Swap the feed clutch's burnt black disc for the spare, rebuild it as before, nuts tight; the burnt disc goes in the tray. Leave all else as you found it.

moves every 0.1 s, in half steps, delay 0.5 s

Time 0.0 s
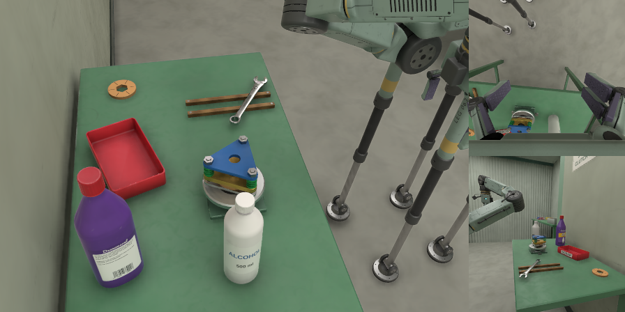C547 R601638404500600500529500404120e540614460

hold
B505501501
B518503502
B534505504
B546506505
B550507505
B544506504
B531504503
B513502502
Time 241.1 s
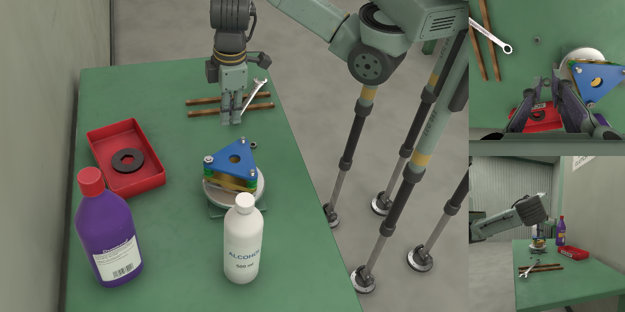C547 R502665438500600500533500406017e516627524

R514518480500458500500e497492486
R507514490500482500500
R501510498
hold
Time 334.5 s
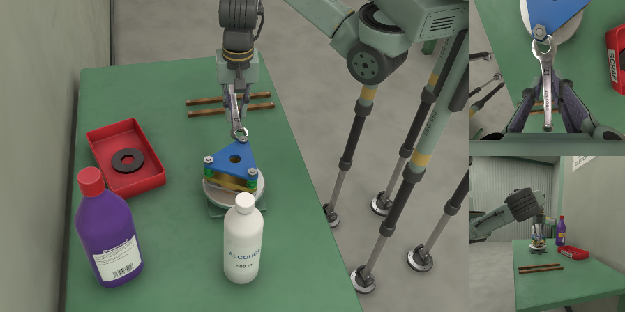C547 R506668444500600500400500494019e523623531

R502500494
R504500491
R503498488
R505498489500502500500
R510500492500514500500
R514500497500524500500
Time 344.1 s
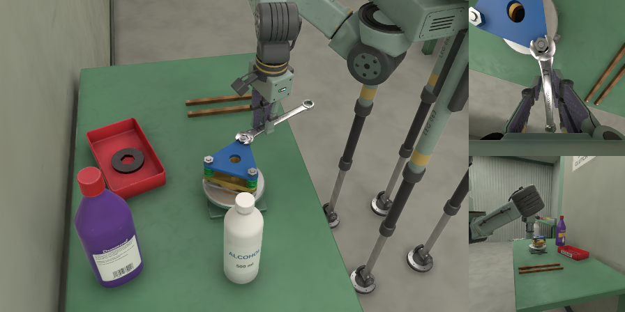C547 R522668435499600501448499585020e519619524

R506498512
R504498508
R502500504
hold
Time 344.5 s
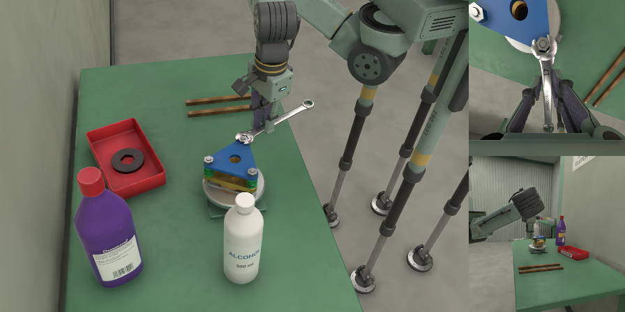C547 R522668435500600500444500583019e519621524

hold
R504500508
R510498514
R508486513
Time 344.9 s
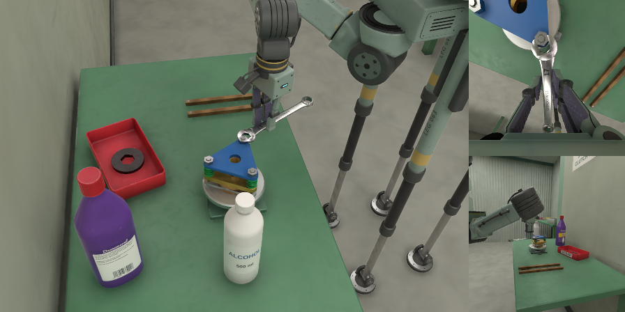C547 R522668437500600500441500581019e520622526

R504474501
R509462477501508498500
R516460452500518500500e490462452
R523468431500530500500e474474429
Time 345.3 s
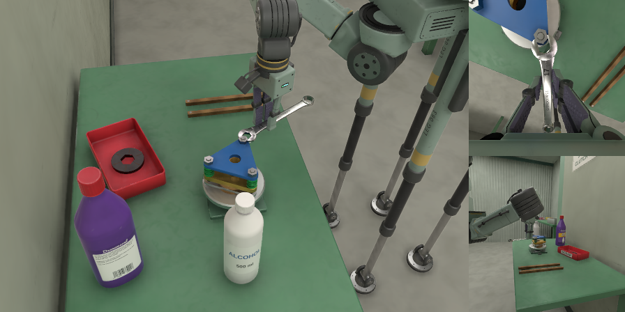C547 R523668438500600500441500581019e520622527

R528482417500538500500e460490410
R533496409500542500500e458498398
R532508411500542500500e461506401
R527524426497534501500e469518418
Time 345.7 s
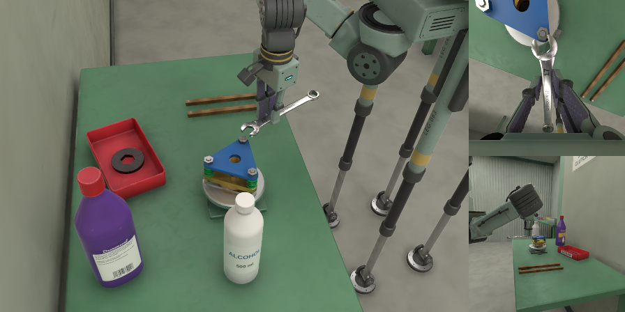C547 R525663436500600500444500583019e521619526

R520536443497524501500e469534435
R511538466498514499500e477534463
R503534488e486526488
R500520500
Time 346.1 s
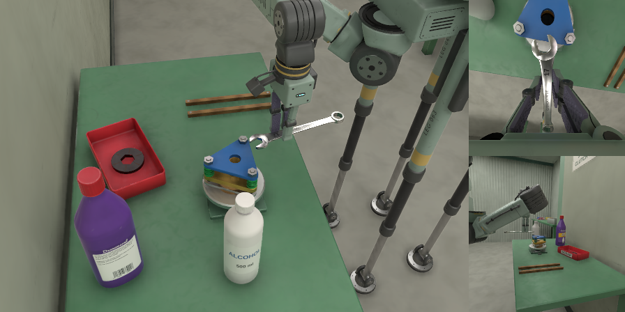C547 R531660419500600501469499595019e514615508

hold
hold
hold
hold
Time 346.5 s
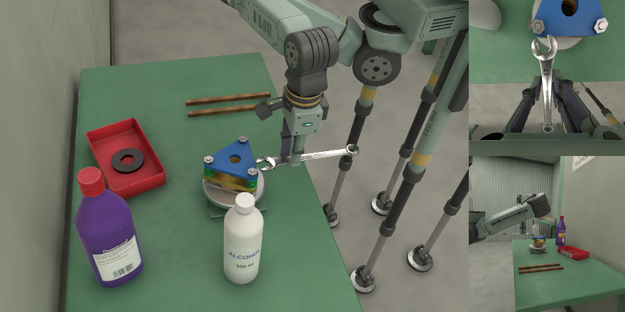C547 R534667408500600500484500599019e508620494

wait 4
R498500499
R497500498
R493500495
R489500495
R487500494
R489498495
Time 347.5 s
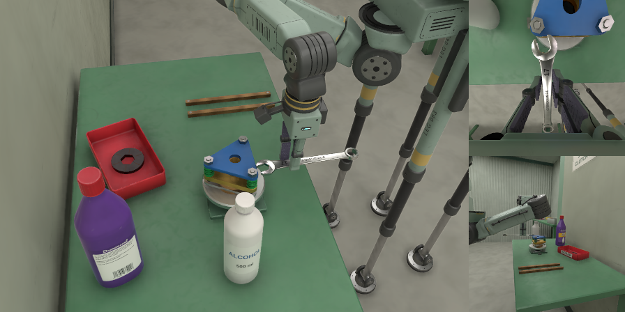C547 R534668409500600500484500599019e507622494

R492498497
hold
hold
R500500500
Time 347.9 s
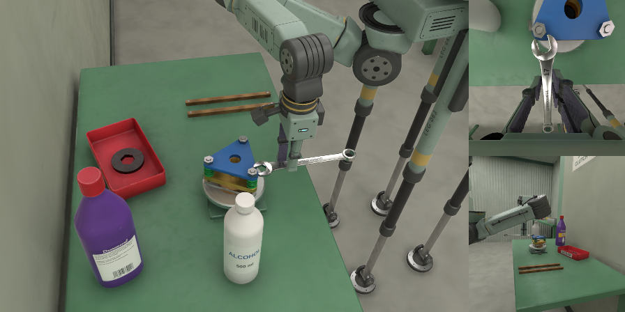C547 R533668408500600500484500599019e507622493

hold
R495500497500502500500
R491500496
R487498494
R489498495500502500500
R494500491500514500500
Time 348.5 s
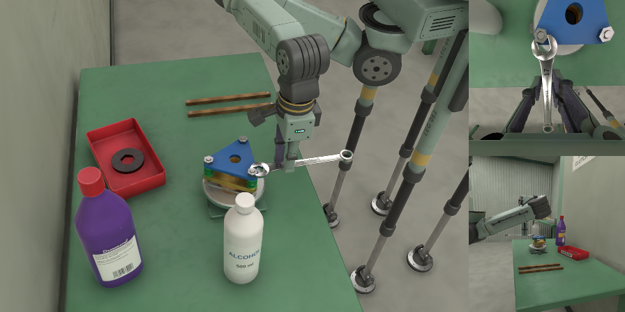C547 R531668407500600500484500599019e507622493

R499500487502524501500
R501500491502520501500
hold
R499498497
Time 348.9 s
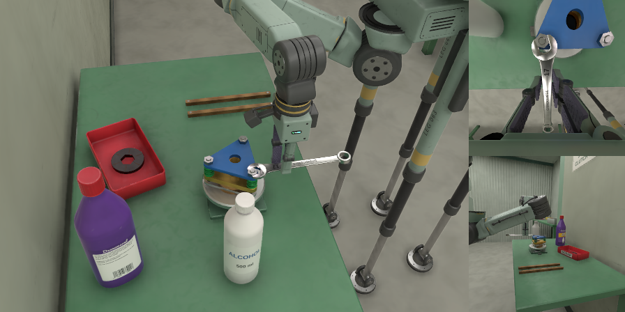C547 R530668406500600500484500599019e507622493

hold
hold
R499498494500514500500
R501498491500518500500
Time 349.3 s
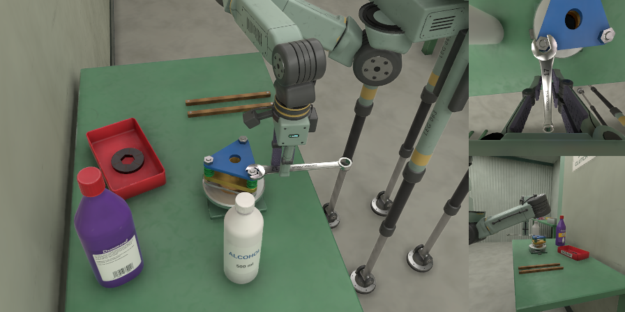C547 R529668404500600501493499600019e508620491

R500498493
R501498496500510500500
hold
R499498497
R499498497500508500500
R499498494499514502500
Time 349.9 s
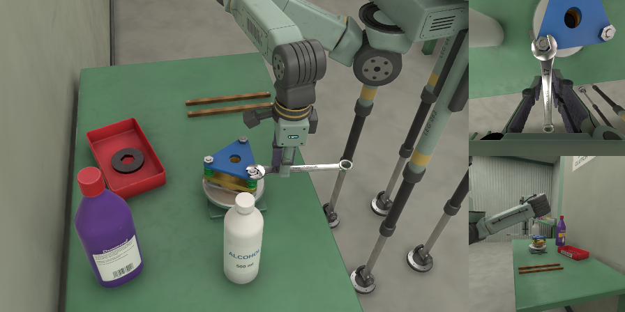C547 R529668404500600501497499600019e508620490

R500498490499518502500
R500498493499516502500
hold
hold
R500498493497516501500e496508495
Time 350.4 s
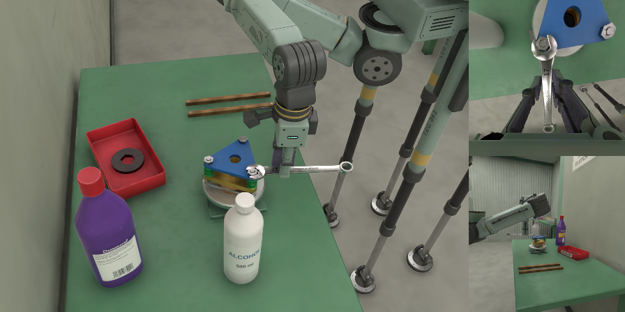C547 R530668404500600501499499600019e508619490

R500498490497520501500
hold
Re499502497
hold
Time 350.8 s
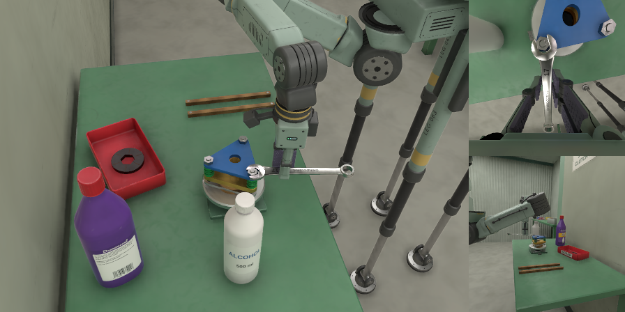C547 R530668403500600501504499600019e508619489

hold
R501498496497502501500
R500498500496494499500
R501498503498490499500
